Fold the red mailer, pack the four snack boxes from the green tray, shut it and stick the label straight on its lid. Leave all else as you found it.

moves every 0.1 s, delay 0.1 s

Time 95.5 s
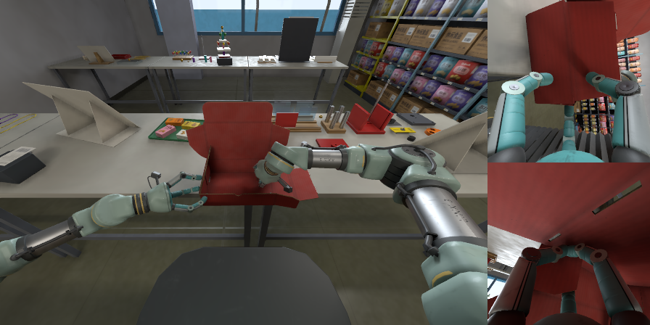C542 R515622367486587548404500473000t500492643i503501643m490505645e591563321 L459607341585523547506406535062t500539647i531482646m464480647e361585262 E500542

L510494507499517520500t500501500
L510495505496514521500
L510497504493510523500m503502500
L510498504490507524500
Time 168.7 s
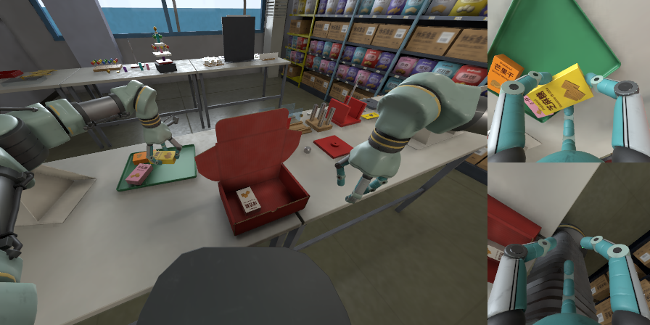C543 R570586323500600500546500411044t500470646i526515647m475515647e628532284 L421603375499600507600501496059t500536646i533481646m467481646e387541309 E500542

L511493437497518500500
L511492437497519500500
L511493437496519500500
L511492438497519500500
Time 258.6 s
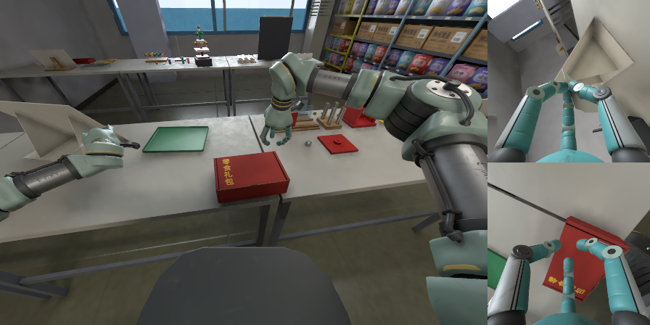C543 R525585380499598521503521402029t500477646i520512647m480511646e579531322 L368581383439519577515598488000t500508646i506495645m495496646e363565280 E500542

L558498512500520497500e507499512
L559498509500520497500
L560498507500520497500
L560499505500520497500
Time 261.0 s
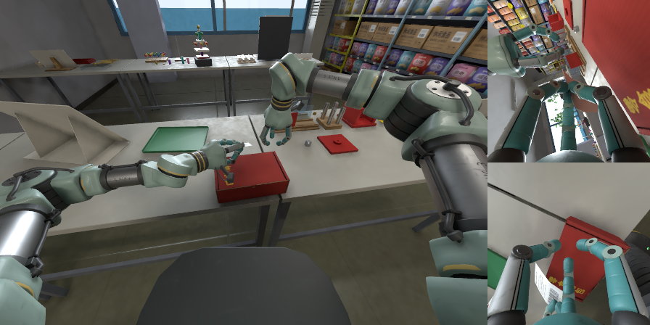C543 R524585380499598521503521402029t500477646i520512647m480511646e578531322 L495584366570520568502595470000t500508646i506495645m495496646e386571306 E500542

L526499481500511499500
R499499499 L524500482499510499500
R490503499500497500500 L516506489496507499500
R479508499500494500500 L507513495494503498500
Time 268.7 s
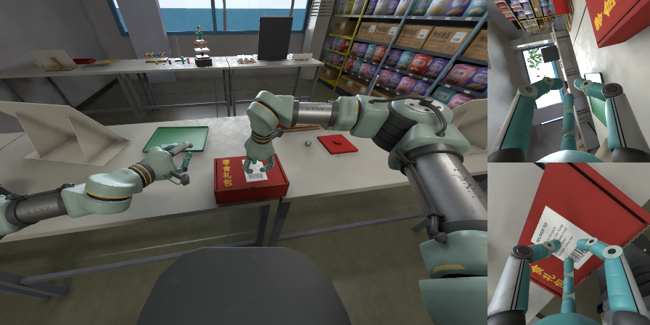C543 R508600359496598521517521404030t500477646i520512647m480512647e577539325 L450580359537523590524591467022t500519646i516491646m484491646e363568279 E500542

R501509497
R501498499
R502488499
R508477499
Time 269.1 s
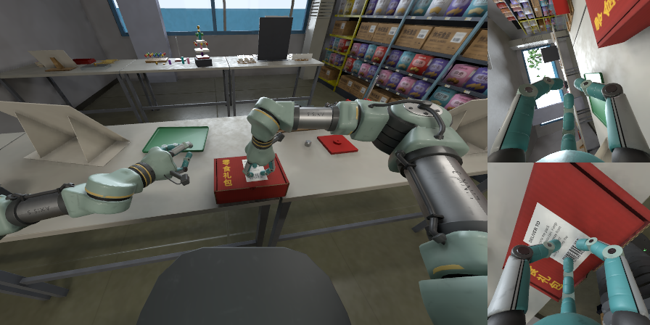C543 R509603358496598521517521404029t500477646i520510646m480511647e578540325 L450580359537523590524591467022t500519646i516491646m484491646e363568280 E500542

R517467497
R530462494
R540459493
R548463492
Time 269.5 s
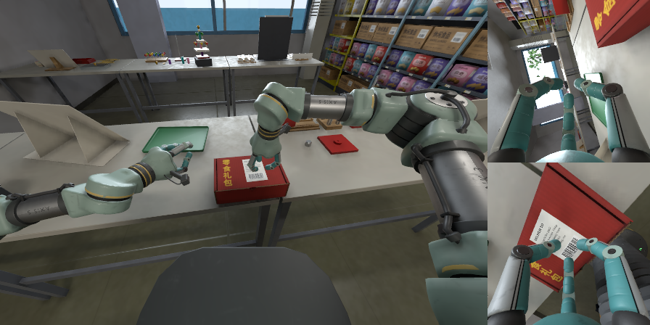C543 R514593357496598521517521404030t500477646i520512647m480511647e583534322 L450580359537523590524591467022t500519646i516491646m484491646e364568279 E500542

R553471491
R557480489
R560487489
R562490489
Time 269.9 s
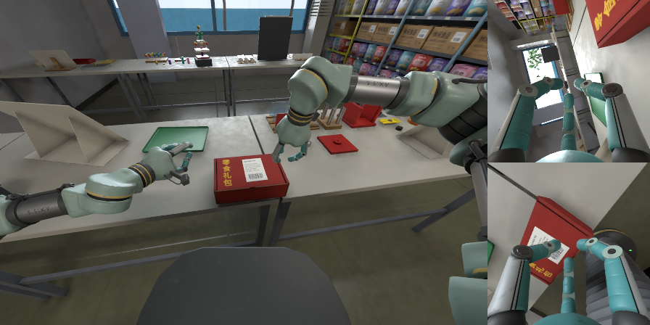C543 R532582354496598521517521404030t500477646i520512647m480511647e598528313 L450580359537523590524591467022t500519646i516491646m484491646e363568279 E500542

R558492489
R540494491
hold
hold
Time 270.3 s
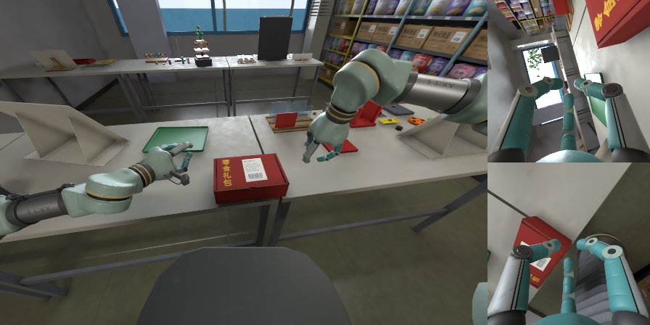C543 R552579351495598521517521404030t500477646i520512647m480511647e613528301 L450580359537523590524591467022t500519646i516491646m484491646e363568280 E500542

R499499500
hold
R502498499t500496500i503502500m497502500 L499497499t500505500i505498500m496497500
R509492497t500487500i511506500m489506500 L490491502500498500500t500513500i512493500m488493500
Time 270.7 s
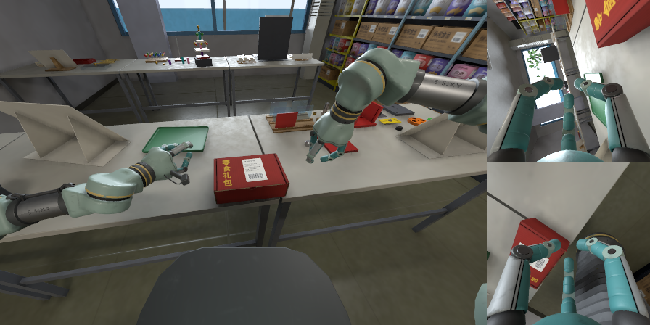C543 R553579350496598520517521404030t500477646i520512647m480511647e614528300 L450580359537523590524591467022t500519646i516491646m484491646e363568279 E500542

R517486495t500480500i517510500m483510500 L479484505500495500500t500520500i518490500m482490500
R523481494t500483500i516509500m484509500 L471479508500493500500t500520500i519489500m481489500
R524480493 L469478508500493500500m487493500
R525480494 L469478508500493500500
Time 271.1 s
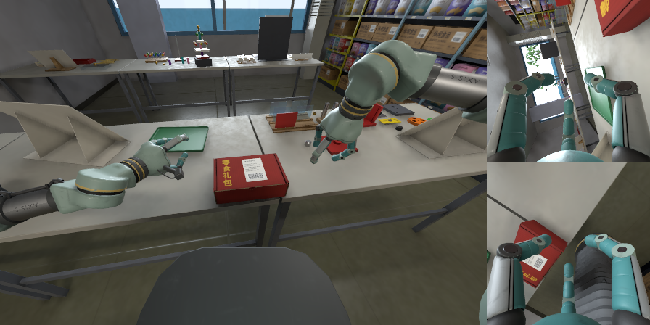C543 R558575349496598520517521404065t500459647i535520647m465520647e617527296 L444576361533523592525591468060t500539646i532481647m468481646e361565276 E500542

R524480494 L469478508500493500500
R524480494 L469478508500493500500
R523481494 L471479507500493500500
R516486496 L480485505
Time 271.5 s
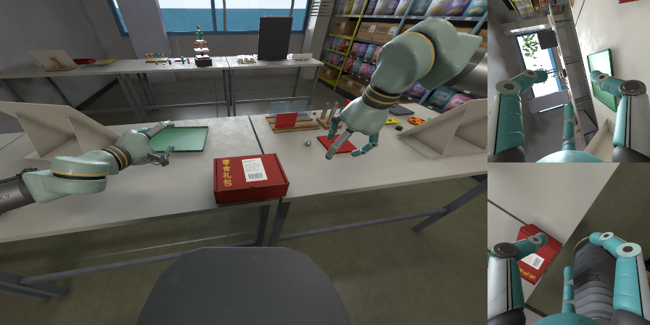C543 R567569348496598520517521404074t500455647i539522647m461522647e621525290 L432569364525523594528591470074t500545646i539477646m461478646e358560271 E500542

hold
L498498500
hold
hold
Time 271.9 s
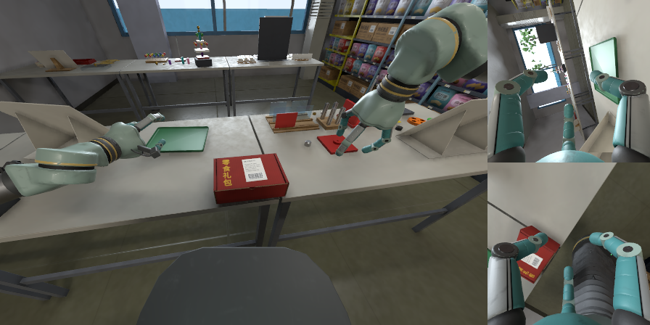C543 R571565347496598520517521404074t500455647i539522647m461522647e623524288 L427565366521523595529591471074t500545646i539477646m461478646e357558269 E500542

hold
hold
hold
hold
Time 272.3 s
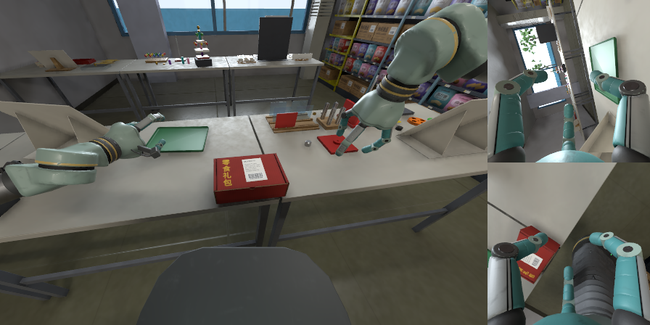C543 R571565347496598520517521404074t500455647i539522647m461522647e623524288 L427565366521523595529591471074t500545646i539477646m461478646e357558269 E500542

hold
hold
hold
hold
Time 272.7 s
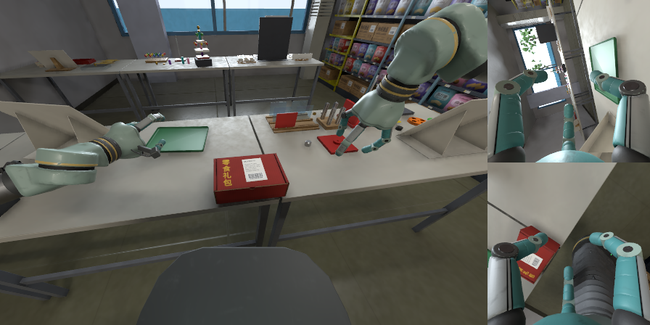C543 R570565347496598520517521404074t500455647i539522647m461522647e623524288 L427565366521523595529591471074t500545646i539477646m461478646e357558269 E500542

done
